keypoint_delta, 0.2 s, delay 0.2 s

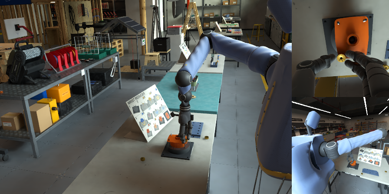R 191 764 1399, -1 100 0, 43 1 90, 26, tips 0 -25 176, 15 24 178, -15 24 178. Base. Camera 871, -2 33 94, 100 5 0

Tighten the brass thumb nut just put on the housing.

R501505500519499511482499486t500507500i500493500m500493500 B500500500
